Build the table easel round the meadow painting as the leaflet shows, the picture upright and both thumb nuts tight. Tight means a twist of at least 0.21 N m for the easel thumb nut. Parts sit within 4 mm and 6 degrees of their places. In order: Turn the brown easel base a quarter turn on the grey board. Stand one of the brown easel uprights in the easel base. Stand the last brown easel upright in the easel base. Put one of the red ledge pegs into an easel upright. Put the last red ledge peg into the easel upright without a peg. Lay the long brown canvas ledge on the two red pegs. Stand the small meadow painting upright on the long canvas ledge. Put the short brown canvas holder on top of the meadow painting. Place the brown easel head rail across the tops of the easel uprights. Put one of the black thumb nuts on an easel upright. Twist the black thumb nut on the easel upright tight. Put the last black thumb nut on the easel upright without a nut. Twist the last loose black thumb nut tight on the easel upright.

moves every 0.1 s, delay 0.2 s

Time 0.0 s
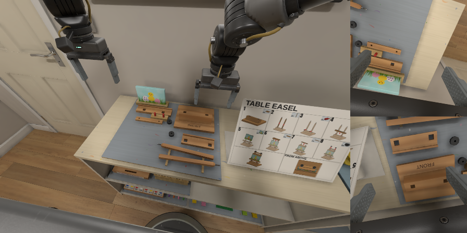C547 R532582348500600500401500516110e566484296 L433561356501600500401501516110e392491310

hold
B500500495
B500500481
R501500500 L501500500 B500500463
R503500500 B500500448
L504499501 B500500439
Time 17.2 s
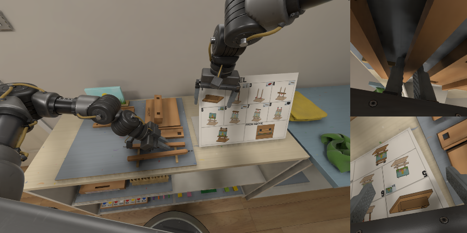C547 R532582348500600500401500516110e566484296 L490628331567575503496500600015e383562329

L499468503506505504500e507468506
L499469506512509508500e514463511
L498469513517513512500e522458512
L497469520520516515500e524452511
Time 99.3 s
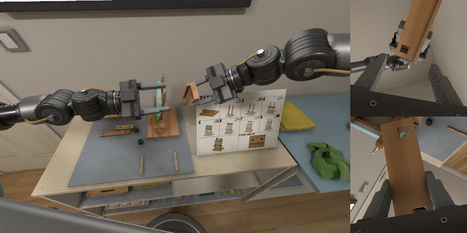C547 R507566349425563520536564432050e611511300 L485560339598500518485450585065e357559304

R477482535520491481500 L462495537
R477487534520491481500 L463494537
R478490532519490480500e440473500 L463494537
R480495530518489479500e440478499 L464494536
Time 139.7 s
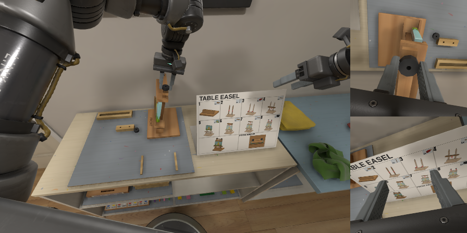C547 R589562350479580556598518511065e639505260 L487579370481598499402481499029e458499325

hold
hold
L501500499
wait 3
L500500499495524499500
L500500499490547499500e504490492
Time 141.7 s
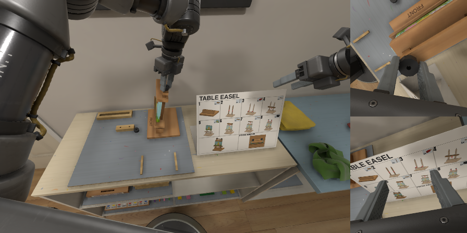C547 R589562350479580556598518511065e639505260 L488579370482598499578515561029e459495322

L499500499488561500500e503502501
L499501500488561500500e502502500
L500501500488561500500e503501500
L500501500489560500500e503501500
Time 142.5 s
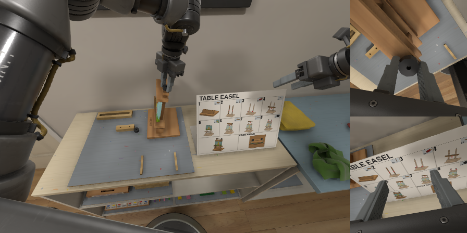C547 R589562350479580556598518511065e639505260 L488579370482598498547507412029e459496322

L500501500489561499500e501500500
L500501500489561499500e501500500
L500501500489561499500e501500500
L500501500489557499500
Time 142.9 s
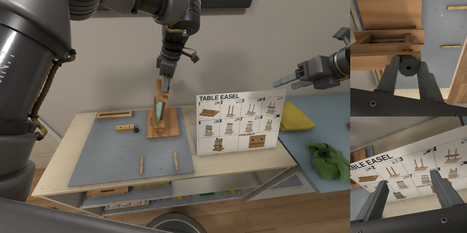C547 R589562350479580556598518511065e639505260 L488579370482598498464492407029e459495322

L500501500493538499500
hold
hold
L500501500500500500500
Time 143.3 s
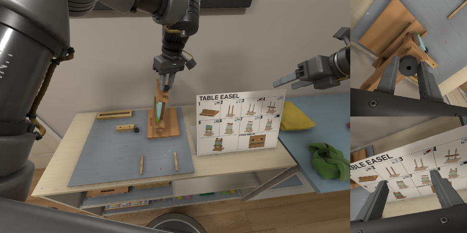C547 R589562350479580556598518511065e639505260 L487579370482598499421484441029e460494321

hold
hold
L500500500
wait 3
L500500500500500500515
L500500500500500500512
hold
hold
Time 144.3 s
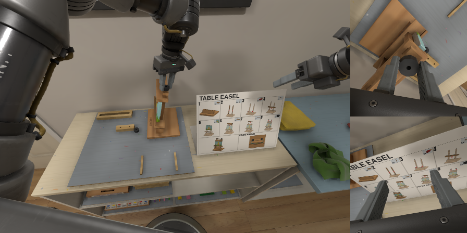C547 R589562350479580556598518511065e639505260 L487579369481598498421484441030e460494321

L500500500502491500500
L500500500506469500500
L500500500510449501500
L500501500511441501500
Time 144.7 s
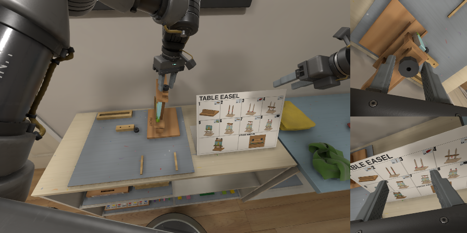C547 R589562350479580556598518511065e639505260 L488579369482598499427485434041e459495321

L500500500511440501500e498507506
L499500500511439501500e499503502
L499499500512439501500e500500500
L500500499512440501500e500499499
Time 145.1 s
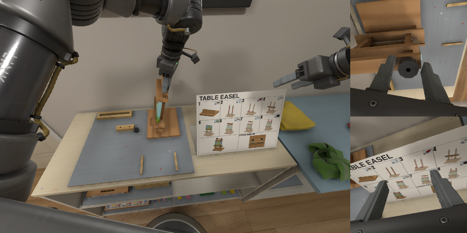C547 R589562350479580556598518511065e639505260 L488579369482598498500498400041e459498324

L500500499512440501500e500500501
L500500500512439501500e500501501
L500500500512439501500e500500500
L500500500511440501500e501499499
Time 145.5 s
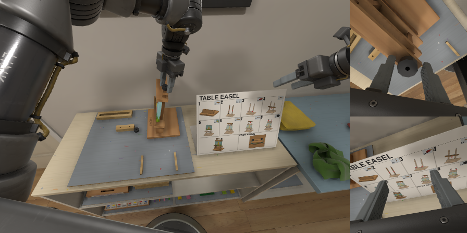C547 R589562350479580556598518511065e639505260 L488579369482598499582515444041e458498324

L500500500511440501500e501498498
L500499500512439501500
L499500500512439501500e499501501
L499500500512440501500e500499499
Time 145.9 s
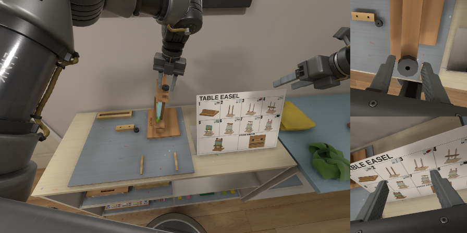C547 R589562350479580556598518511065e639505260 L488579370482598498597518516041e459498324

L499500500511440501500e501498498
L501499499511439501500e501500500
L500500500512439501500e500500501
L500500500512439501500e500500500
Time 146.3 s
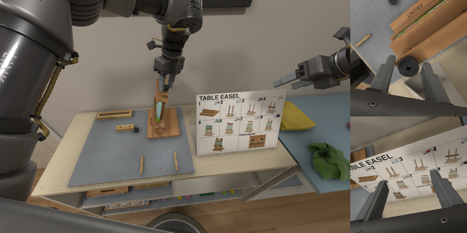C547 R589562350479580556598518511065e639505260 L487579370482598498551511586041e459498324

L500500500511440501500e500500499
L500500500511440501500e500500499
L500500500512440501500e500500500
L500500500512439501500e499500500
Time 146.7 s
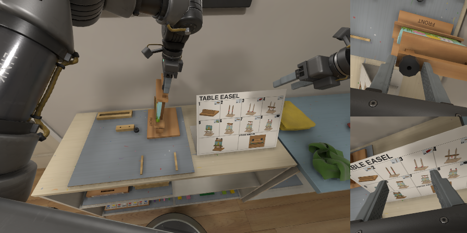C547 R589562350479580556598518511065e639505260 L488579370481598498458494591041e459498324

L499500500512439501500e499501501
L499500500511440501500e498504503
L500500499510449500460e498502503
L500500499506470500500
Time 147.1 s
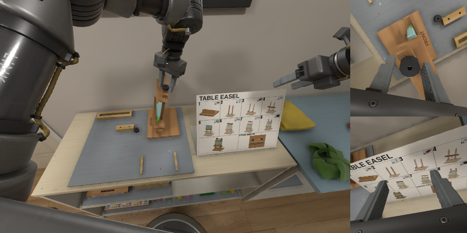C547 R589562350479580556598518511065e639505260 L488579370481598499408483536041e458499324

hold
L500500500500498500500
hold
hold
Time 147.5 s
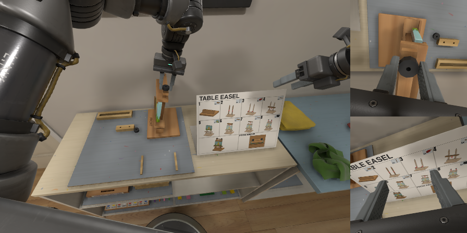C547 R589562350479580556598518511065e639505260 L488579369482598499402482499029e458499325

hold
hold
L500500500495524500500
L500500500491548499500
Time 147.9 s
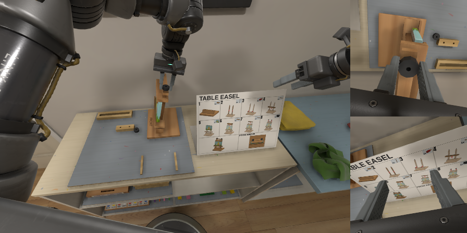C547 R589562350479580556598518511065e639505260 L488579370482598499402482499029e458499325

L500500499489560499500
L500500499488560499500
L500500500488560499500e502497497
L500500500488560499500e500501500
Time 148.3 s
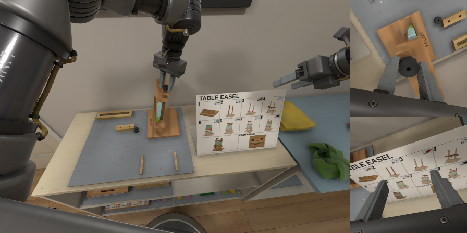C547 R589562350479580556598518511065e639505260 L488579370481598499428487568029e459496322

L500500500488560499500e500502501
L500500499488561499500e501500500
L500500499488560499500e501500500
L500500499488561499500e501500500
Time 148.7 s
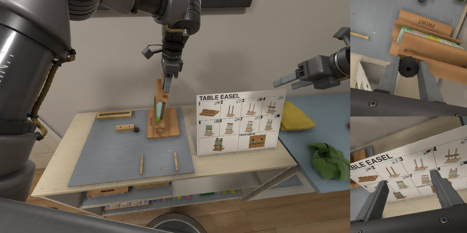C547 R589562350479580556598518511065e639505260 L488579370482598499504502600029e459496322

L500500499488561499500e502501501
L500500499488561500500e502501500
L500500499488560500500e502501500
L500500499488561500500e502501501
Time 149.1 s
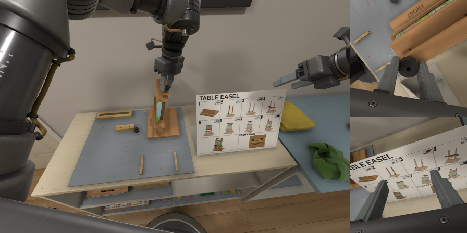C547 R589562350479580556598518511065e639505260 L488579370482598499578515561029e459496322

L500500499488560500500e502501500
L499500500488560500500e502501500
L499500500488561500500e502501500
L499500500488561500500
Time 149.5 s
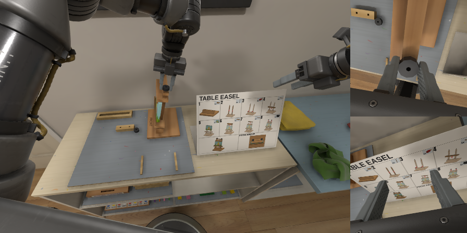C547 R589562350479580556598518511065e639505260 L488579370482598499596517479029e459496322

L499500499488561500500e503499498
L499500499488561500500e501501500
L500501500489561499500e501502501
L500501500488561499500e501501500
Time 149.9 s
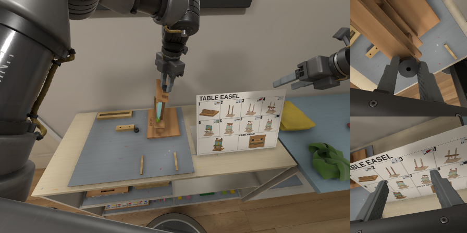C547 R589562350479580556598518511065e639505260 L487579369482598498546507412029e459496322

L500501500489561499500e501501501
L500501500489560499500e500501501
L500501500488560499500e501500499
L500501500489556499500
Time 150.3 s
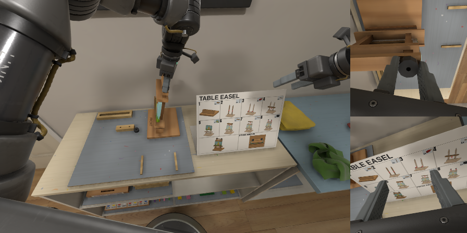C547 R589562350479580556598518511065e639505260 L488579370482598498454490412029e459496322

L500501500493537499500
L500500500497515500500
hold
hold
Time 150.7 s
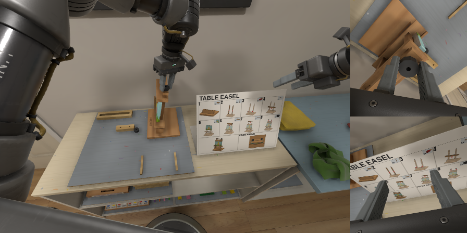C547 R589562350479580556598518511065e639505260 L488579370481598499421484441029e460494321

hold
L499500500500500500515
L499500499500500500512
hold
L500500500
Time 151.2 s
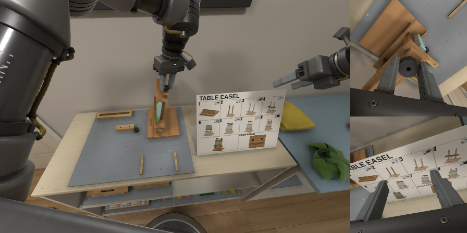C547 R589562350479580556598518511065e639505260 L487579370482598498421484441031e460494321

hold
hold
L500500500502488500500
L500500500507466500500
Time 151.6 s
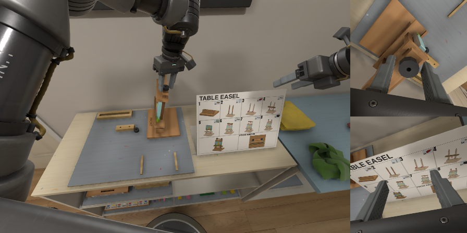C547 R589562350479580556598518511065e639505260 L488579369481598498421484441041e460494321

L500500500510449501500
L499500500511442501500
L500500500511441501500e497507506
L500500499511442501500e499503502
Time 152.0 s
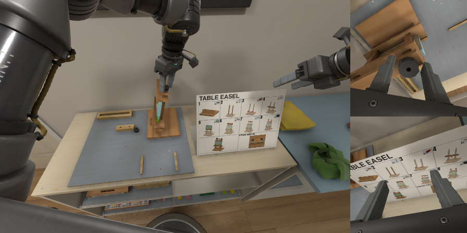C547 R589562350479580556598518511065e639505260 L488579370482598499470493405041e459497323

L500500499511442501500e501500500
L500500500511442501500e500500500
L499500500511442501500e500500501
L499500500511442501500e499501501
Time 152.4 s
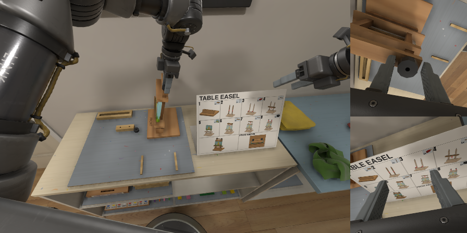C547 R589562350479580556598518511065e639505260 L488579370482598498550508414041e458498324

L500500500511442501500e500500500
L500500500512442501500e501498499
L500499500512442501500e501499499
L500499500511442501500e500500500
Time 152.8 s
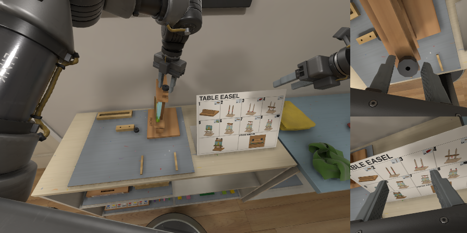C547 R589562350479580556598518511065e639505260 L488579369482598498594517469041e458498324

L500500500511442501500e500501500
L500501500511442501500e500500500
L500500499511442501500e500500500
L500499499511442501500e500501501
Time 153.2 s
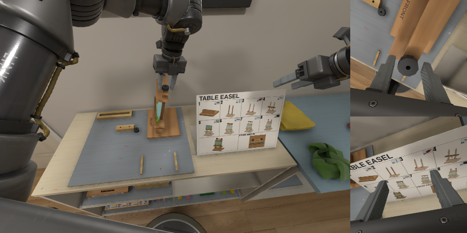C547 R589562350479580556598518511065e639505260 L488579370481598499579516559041e458498324

L500500500509454501460e500501500
L499500500505475500500
hold
hold
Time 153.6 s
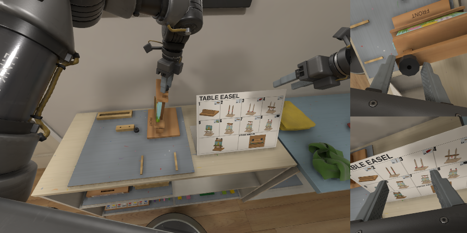C547 R589562350479580556598518511065e639505260 L488579370481598499532507595038e458498324

hold
hold
hold
hold
L500500500495523500500
